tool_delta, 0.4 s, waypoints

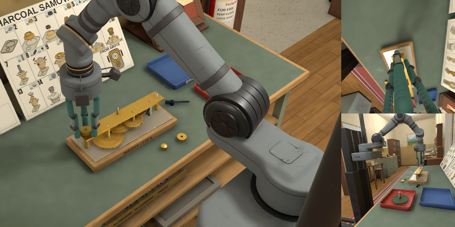R -176 917 926, 0 100 0, -94 0 35, 36. Base. Camera 1017, 4 67 74, 100 -5 0

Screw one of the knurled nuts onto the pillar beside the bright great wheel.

R500500500500500452486 B500500500
